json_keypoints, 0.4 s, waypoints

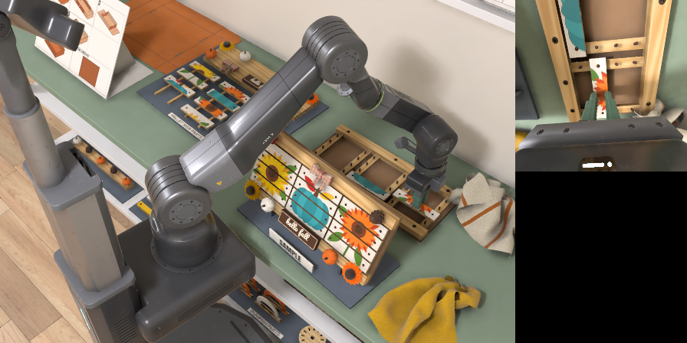R 613 -226 46, 0 0 -100, 99 14 0, 14. Base. Camera -300 -776 1229, 40 55 -73, 79 -61 -2
{"arm": {"points": [613.3, -225.3, 166.1, 596.7, -228.2, 46.1, 630.2, -223.4, 46.2]}, "base": [0.0, 0.0, 0.000]}

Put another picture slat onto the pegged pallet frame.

{"arm": {"points": [600.5, -191.2, 201.6, 571.1, -196.4, 81.6, 630.3, -187.8, 81.7]}}
